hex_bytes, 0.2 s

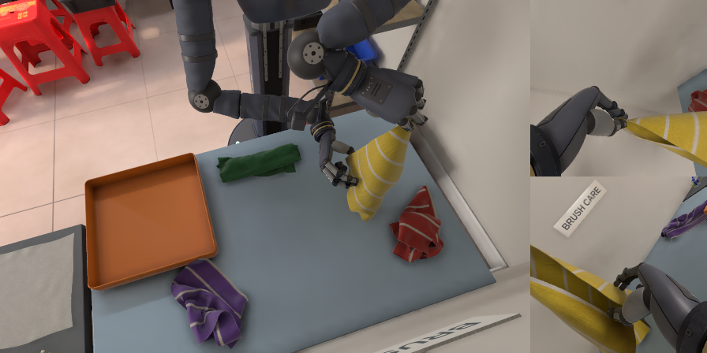R 208 676 349, 79 0 -61, -61 0 -79, 40, tips 15 19 124, 24 74 125, 6 74 125, -10 40 66, -22 39 59. L 248 459 341, 70 69 17, -55 37 75, 0, tips 15 -39 125, 25 -50 126, 7 -49 126, -10 -43 56, -22 -42 51. Base. Camera 847, -3 89 45, 100 3 0

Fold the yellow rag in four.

7C47FA7F5813802803943800800800800800800800800800800800800800800800800800800800800800FFF800800800800800800800800800800800800800800800800800800
